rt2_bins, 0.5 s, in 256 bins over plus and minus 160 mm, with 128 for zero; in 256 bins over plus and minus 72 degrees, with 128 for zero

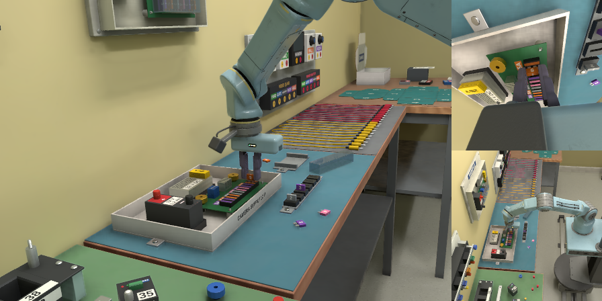R 612 74 45, 0 0 -100, -100 0 0, 17. Base. Camera 230 855 342, 47 -84 -27, -88 -47 -6

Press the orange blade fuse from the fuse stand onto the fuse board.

0 128 128 120 128 128 128 255 128 128 128
